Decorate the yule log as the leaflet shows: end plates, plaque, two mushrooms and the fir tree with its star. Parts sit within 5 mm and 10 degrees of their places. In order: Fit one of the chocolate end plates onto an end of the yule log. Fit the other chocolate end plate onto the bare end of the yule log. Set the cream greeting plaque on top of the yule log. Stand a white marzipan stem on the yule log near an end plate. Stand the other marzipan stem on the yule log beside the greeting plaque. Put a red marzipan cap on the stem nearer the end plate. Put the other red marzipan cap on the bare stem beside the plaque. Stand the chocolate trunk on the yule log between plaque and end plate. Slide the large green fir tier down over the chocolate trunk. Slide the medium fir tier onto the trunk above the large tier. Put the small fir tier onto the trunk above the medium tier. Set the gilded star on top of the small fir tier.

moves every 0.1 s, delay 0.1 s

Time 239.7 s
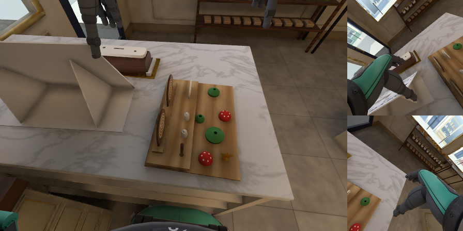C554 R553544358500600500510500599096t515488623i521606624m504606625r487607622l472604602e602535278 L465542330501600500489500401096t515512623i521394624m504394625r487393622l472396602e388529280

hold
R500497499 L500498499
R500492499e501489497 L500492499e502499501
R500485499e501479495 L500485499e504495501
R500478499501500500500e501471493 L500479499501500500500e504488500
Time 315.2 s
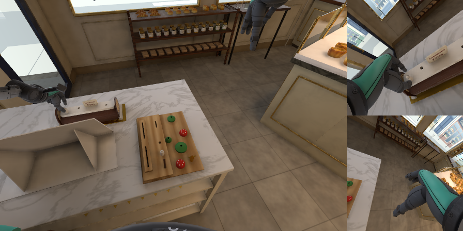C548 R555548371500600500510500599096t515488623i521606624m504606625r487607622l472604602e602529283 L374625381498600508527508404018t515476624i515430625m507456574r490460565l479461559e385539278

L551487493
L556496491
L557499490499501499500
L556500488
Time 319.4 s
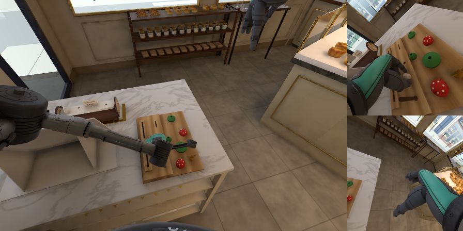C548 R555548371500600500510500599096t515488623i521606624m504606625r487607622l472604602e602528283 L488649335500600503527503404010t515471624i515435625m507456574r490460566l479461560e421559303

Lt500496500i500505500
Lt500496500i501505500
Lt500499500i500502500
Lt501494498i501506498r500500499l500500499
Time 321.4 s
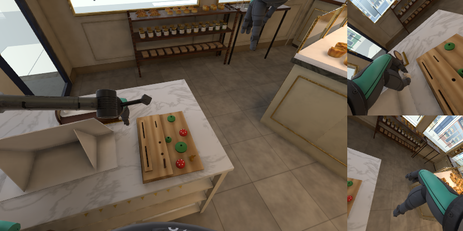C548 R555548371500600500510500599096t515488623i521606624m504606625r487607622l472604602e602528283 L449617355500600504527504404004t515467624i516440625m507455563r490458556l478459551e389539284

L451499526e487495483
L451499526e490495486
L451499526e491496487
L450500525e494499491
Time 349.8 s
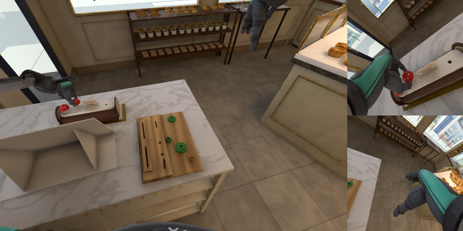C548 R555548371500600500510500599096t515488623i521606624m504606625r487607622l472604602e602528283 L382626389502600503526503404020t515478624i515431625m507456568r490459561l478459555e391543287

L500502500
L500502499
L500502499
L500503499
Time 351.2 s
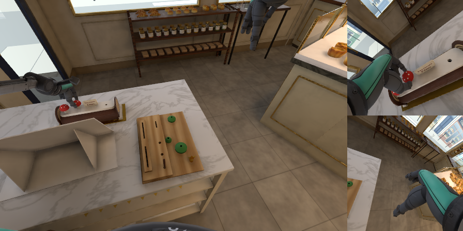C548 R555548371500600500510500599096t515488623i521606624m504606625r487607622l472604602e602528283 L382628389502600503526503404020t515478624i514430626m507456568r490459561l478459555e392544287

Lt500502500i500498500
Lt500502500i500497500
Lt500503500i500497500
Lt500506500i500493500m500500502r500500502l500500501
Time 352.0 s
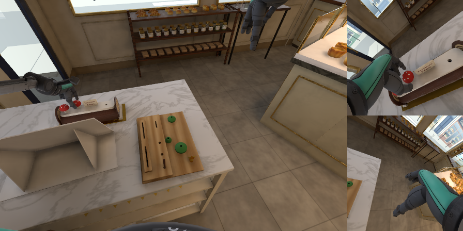C548 R555548371500600500510500599096t515488623i521606624m504606625r487607622l472604602e602528283 L382628389502600503526503404031t515485624i515422626m507457573r490460565l478459558e392544287

Lr500500502
Ll501501501
Lm500500501
L500494500t500494500i500506500l501501501
L500483500t500489500i500512500
L506472496t500488500i500513500
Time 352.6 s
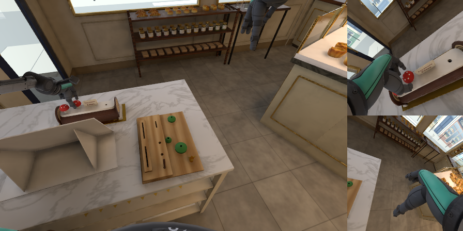C548 R555548371500600500510500599096t515488623i521606624m504606625r487607622l472604602e602528283 L382626389502600503526503404024t515480624i515427626m507457574r490460566l479461559e391542287

L517466489t500490500i500506500
L530468480t500497500i500504500
L540476473t500498500
L546487469500500500500i501506499m500500499r500500499e486491480
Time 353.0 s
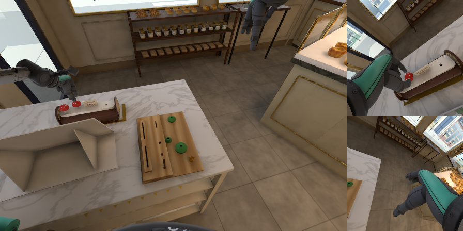C548 R555548371500600500510500599096t515488623i521606624m504606625r487607622l472604602e602528283 L392613382501600504526503404012t515472624i515434626m507457574r490460566l479461559e384536278

L549493469i500501499m499500500r500499500
L550497469t500499500
L549499468500500500500i500498500
L548501468
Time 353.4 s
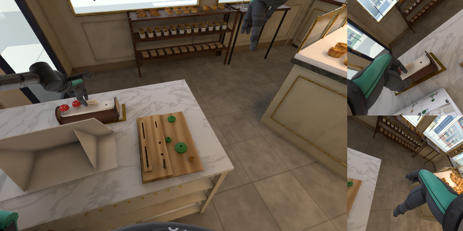C548 R555548371500600500510500599096t515488623i521606624m504606625r487607622l472604602e602528283 L412611370501600505526504404010t515471624i515436625m506456574r490459566l479461559e381535272

L549500468
L549500468e502498505
L548500469
L548500469500500500500
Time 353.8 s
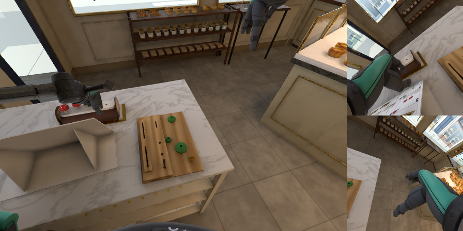C548 R555548371500600500510500599096t515488623i521606624m504606625r487607622l472604602e602528283 L431611358500600505527505404010t515471624i516436625m506456575r490459566l479461559e381535273

L548500469
L548500469
L547501469e517501524
L547502469500500500500e521500528
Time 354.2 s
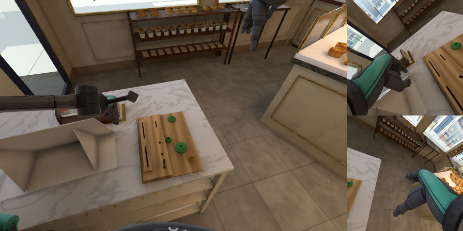C548 R555548371500600500510500599096t515488623i521606624m504606625r487607622l472604602e602528283 L451612345500600505527505404010t515471624i516436625m506456575r490459566l479461559e386536280

L547503469
L547505469
L547507470500500501500
L546511470e541511534
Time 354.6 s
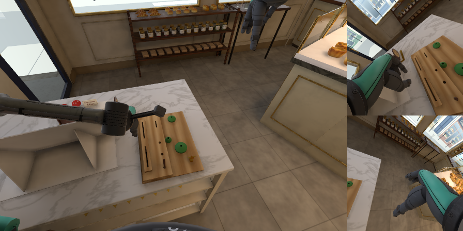C548 R555548371500600500510500599096t515488623i521606624m504606625r487607622l472604602e602528283 L470613333500600506527505404010t515471624i516436625m506456575r490459566l479461559e397538293

L545516470e546513532
L541522473500500500500
L537530477
L527533483
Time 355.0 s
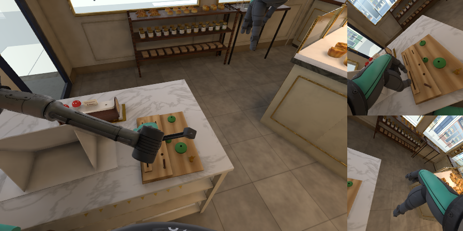C548 R554548371500600500510500599096t515488623i521606624m504606625r487607622l472604602e602528283 L487622322499600506527506404010t515471624i516436625m506456575r490459566l479461559e414546304

L515530490500500500500
L505521496e512511502
hold
hold
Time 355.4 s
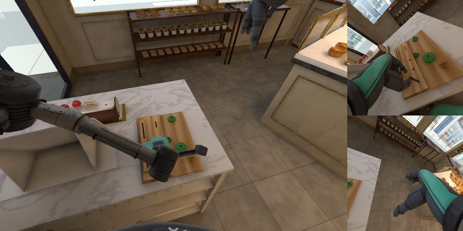C548 R555548371500600500510500599096t515488623i521606624m504606625r487607622l472604602e602528283 L491631320499600506527506404010t515471624i516436625m506456575r490459566l479461559e421552305

L500499500
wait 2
L500506500
L500511499
L500515499
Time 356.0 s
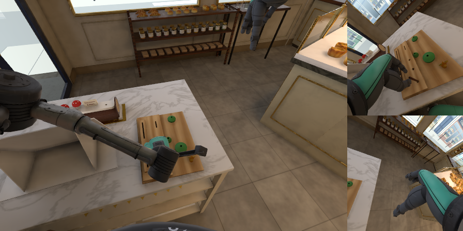C548 R555548371500600500510500599096t515488623i521606624m504606625r487607622l472604602e602528283 L491633320499600506527506404010t515471624i516436625m506456575r490459566l479461559e421553305

L501515499
L500514500
L500512499
L500507500
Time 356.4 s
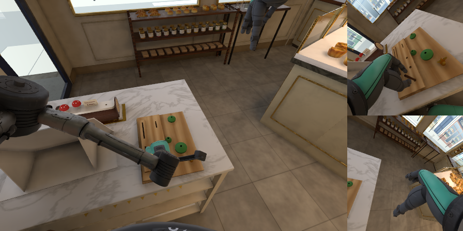C548 R555548371500600500510500599096t515488623i521606624m504606625r487607622l472604602e602528283 L492639319499600506527506404010t515471624i516436625m506456575r490459566l479461559e423556305

hold
L500500500
Lt500497500i500501500
Lt500495500i500503500
hold
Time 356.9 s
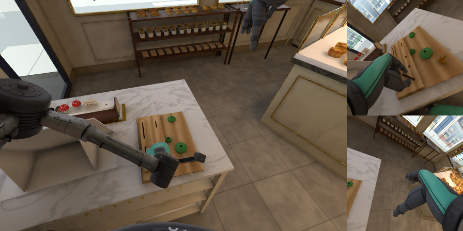C548 R555548371500600500510500599096t515488623i521606624m504606625r487607622l472604602e602528283 L492640320499600506527506404008t515470624i516436625m506456574r490459566l479461559e423557305

Lt500496500i500503500
Lt500496500i500503500
Lt500496500i500503500
Lt500496500i500503500
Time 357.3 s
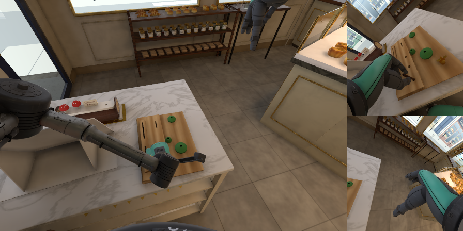C548 R555548371500600500510500599096t515488623i521606624m504606625r487607622l472604602e602528283 L492640320499600506527506404001t515464624i516440625m506457574r490459566l479461559e423557305

Lt500496500i500504500
Lt500496500
Lt500498499i500502499
Lt501494497i501506497m501500498r500500498l500500499
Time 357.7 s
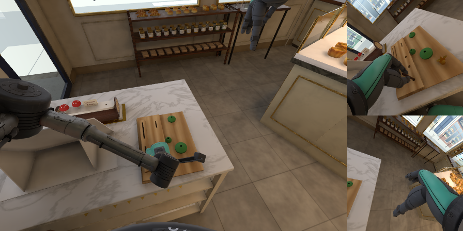C548 R555548371500600500510500599096t515488623i521606624m504606625r487607622l472604602e602528283 L492640320499600506527506404000t515462625i516442626m506457574r490459566l479461559e423556305

Lt501491497i502508497m501500497r500500497l500500497
L500498500t501491497l501500497
L500489500m500500497r500500497e499492502
L498477501i501508497m500500497r500500497l501499498e495486502
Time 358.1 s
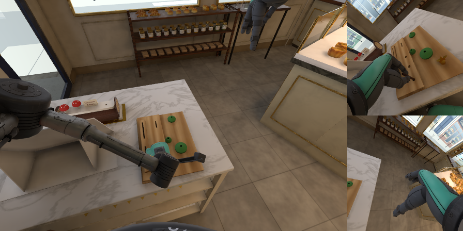C548 R555548371500600500510500599096t515488623i521606624m504606625r487607622l472604602e602528283 L492640319499600506527506404000t515461624i517443625m507456572r490460563l479461557e423556305

L493464506500501500500t501491497i501509497m500500497l500500498e486476501
L486458513500502500500m500500497r500500497l500500498
L477460523500503500500t501490497i501509497m500500497l500500498
L469467530500503500500t501490496i501510496m500500497r500499497l500499498
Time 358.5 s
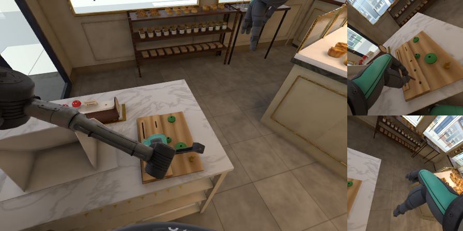C548 R555548371500600500510500599096t515488623i521606624m504606625r487607622l472604602e602529283 L488625323500600506526506403000t515461624i517443625m507456568r490460560l479460554e413545304

L464476535500503500500t501489496m500500497l500499498
L462482537500503500500i501511496m500500497r500499498l500499498
L461488539500503500500r500499498e467484476
L460490540500503500500m500499498l500499499e473487477
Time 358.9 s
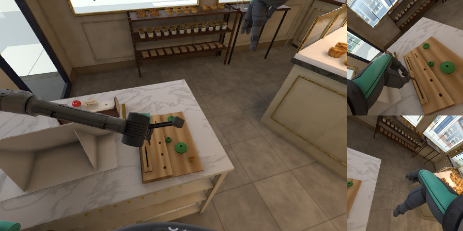C548 R555548371500600500510500599096t515488623i521606624m504606625r487607622l472604602e602529283 L473616337500600506521506402000t515461624i516443625m507456564r490459558l478459552e398538294

L460493540500503500500t502489496e478491479
L460495540500503500500r499499499
L459497540501503500500
L459498540501503500500
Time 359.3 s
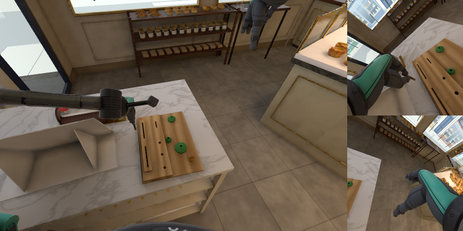C548 R555548371500600500510500599096t515488623i521606624m504606625r487607622l472604602e602528283 L457613353500600506517505402000t515460624i516443625m507455563r490458556l478458551e390535286

L459499540500503500500
L460500540500503500500e497495497
L460500540501503500500
L460499540501503501500
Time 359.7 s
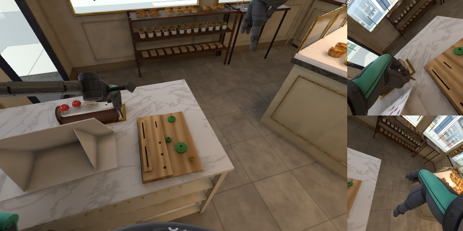C548 R555548371500600500510500599096t515488623i521606624m504606625r487607622l472604602e602528283 L440613369501600506512505401000t515460624i516443625m507455563r489457556l478458551e389534284

L459500540501503501500
L459501540501503500500
L460505539501503500500
L464509536500503500500
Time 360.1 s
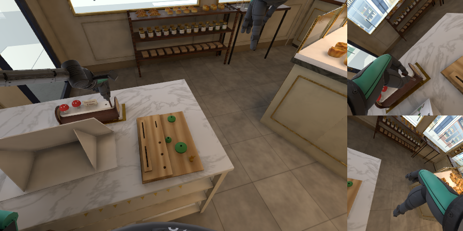C548 R555548371500600500510500599096t515488623i521606624m504606625r487607622l472604602e602528283 L424613385501600506508506401000t515460624i516443625m507455563r489457556l478458551e391534287

L474516525
L485518514501501500500
L495514505
hold
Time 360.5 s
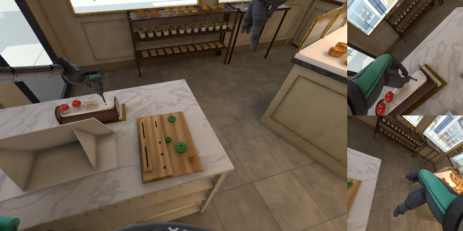C548 R555548371500600500510500599096t515488623i521606624m504606625r487607622l472604602e602528283 L414619394501600506505506400000t515460624i516443625m507455563r489457556l478458551e396538292

L500500499500500501500
hold
hold
hold
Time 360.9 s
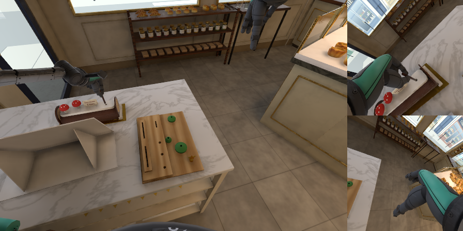C548 R555548371500600500510500599096t515488623i521606624m504606625r487607622l472604602e602528283 L414620394500600507505507400000t515460624i516443625m507455563r489457556l478458551e396538292

L501501499
L502503498502500500500e500499501
L502505497e500498500
L501503498502500500500
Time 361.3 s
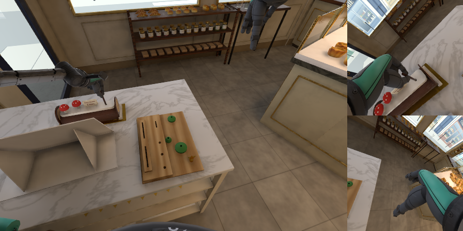C548 R554548371500600500510500599096t515488623i521606624m504606625r487607622l472604602e602528283 L415621394500600508505508400000t515460624i516443625m507455563r489457556l478458551e396538292

hold
L500501500
L500501500
L500501500
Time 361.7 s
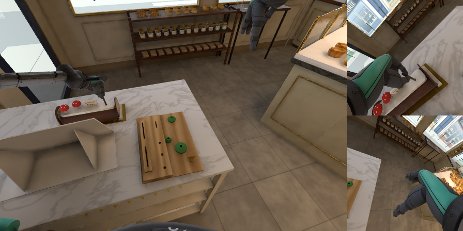C548 R555548371500600500510500599096t515488623i521606624m504606625r487607622l472604602e602529283 L415622394500600509505509401000t515460624i516443625m507455563r489457556l478458551e396538292

L500502500
L500502500
L500502500
L500502500
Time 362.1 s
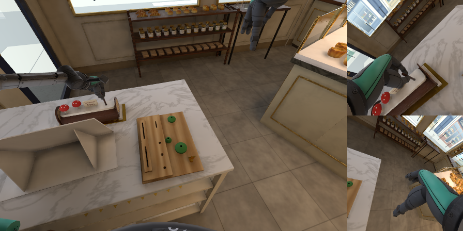C548 R555548371500600500510500599096t515488623i521606624m504606625r487607622l472604602e602529283 L415623394500600509505509401000t515460624i516443625m507455563r489457556l478458551e396539292

L500504500
L500504500
L500504500
hold
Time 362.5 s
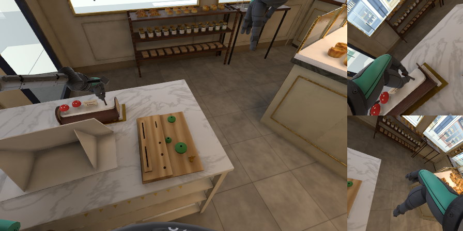C548 R555548371500600500510500599096t515488623i521606624m504606625r487607622l472604602e602529283 L415625394500600509505509401000t515460624i516443625m507455563r489457556l478458551e396540292

L501502499
hold
hold
hold
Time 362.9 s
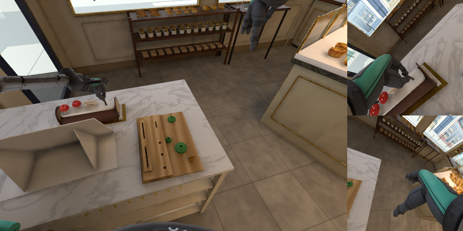C548 R555548371500600500510500599096t515488623i521606624m504606625r487607622l472604602e602529283 L415625394500600509505509401000t515460624i516443625m507455563r489457556l478458551e396540293

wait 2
Lt501494498i501506498
Lt500501500i500501500
Li500499500
Lt500501500i500498500
Lt500501500i499498500
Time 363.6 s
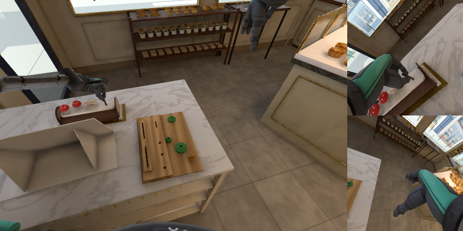C548 R555548371500600500510500599096t515488623i521606624m504606625r487607622l472604602e602529283 L415625394500600509505509401000t515462624i516442625m507455563r489457556l478458551e396540293

Lt500503500i499497500
L500500500
Lt500505500i500498500m500501503r500501502l500501502
Lm500500504r500501504l501502503
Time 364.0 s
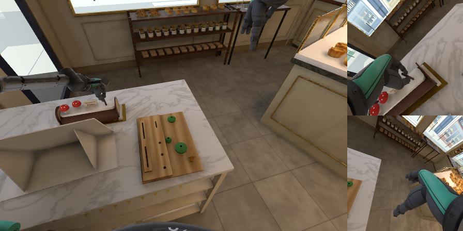C548 R555548371500600500510500599096t515488623i521606624m504606625r487607622l472604602e602529283 L415625394500600509505509401003t515465624i515439625m507455563r489457556l478458551e397540293

Lt500503500i500499500m500503506r501503505l501502506
Lt500502500m500501507r500501506l500501503
Lm499500504r500500504l500500502
L500494500m499499504r500499503l500500502
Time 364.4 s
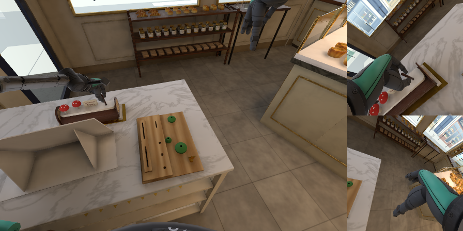C548 R555548371500600500510500599096t515488623i521606624m504606625r487607622l472604602e602529283 L415625394500600509505509401006t515468624i516438625m507458570r490460562l478460556e397540293

L500484500r500500502
L505474497t500507500i499493500r500500502
L515467492500500499500t500512500i499488500m500500502l501500502
L527470484499500498500t500517500i499483500r500500501
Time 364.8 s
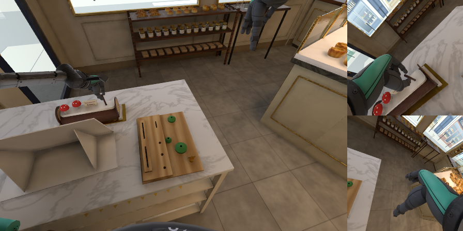C548 R555548371500600500510500599096t515488623i521606624m504606625r487607622l472604602e602529283 L416618393500600509505509401011t515472624i515435625m506457573r490459565l478460558e394537290

L538480478t500518500i500482500e493488493
L546492474498501498500t500514500i500486500l500501501
L549497474498501498500
L549501473498501497500
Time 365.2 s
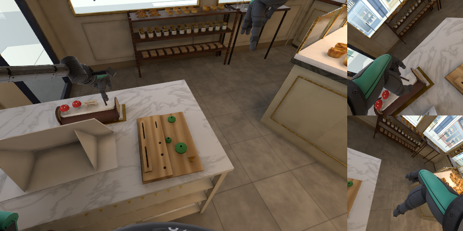C547 R554549371500600500510500599096t515488623i521606624m504606625r487607622l472604602e602529283 L432612385503600508505508400041t514491624i515414625m506457574r490460566l479461560e392534288

L549501473
L548503473499500498500e507499508
L548503473499500498500
L548504473498501497500
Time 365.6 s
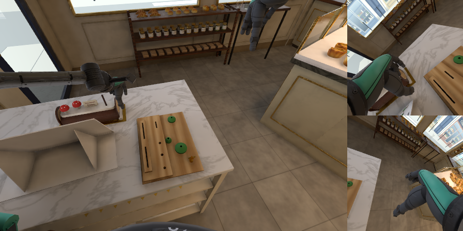C548 R555548371500600500510500599096t515488623i521606624m504606625r487607622l472604602e602529283 L452612374506600507505506400044t515493624i515413625m506457574r490460566l478461560e394534291

L548504474
L547507474498501498500e517503515
L547509474499500498500e521504517
L547511474499500498500e522505517
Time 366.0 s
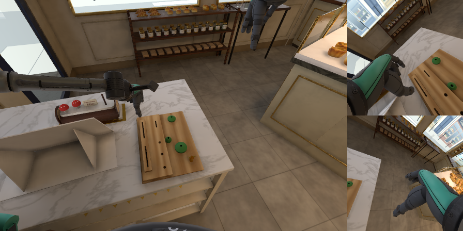C548 R554548371500600500510500599096t515488623i521606624m504606625r487607622l472604602e602528283 L471614364509600504504504400044t515493624i515413625m506457574r490460566l478461560e401535296

L547514474499501498500e525511517
L545518474498501498500e528513517
L544521475499500497500e530515516
L541526477499500497500
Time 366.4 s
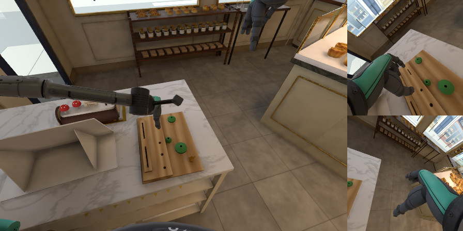C548 R555548371500600500510500599096t515488623i521606624m504606625r487607622l472604602e602529283 L490620353512599503504502400044t515493624i515413625m506457574r490460566l478461560e412540303

L538532479499501498500
L532537483499501498500
L524542486499501498500e526527504
L515540491499500498500e520523501
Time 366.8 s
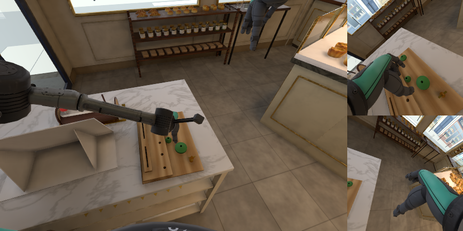C548 R555548371500600500510500599096t515488623i521606624m504606625r487607622l472604602e602528283 L505634345515599501503500400044t515493624i515413625m506457574r490460566l478461560e423551307

L508533495499500498500e513518499
L503521498
hold
L500502500
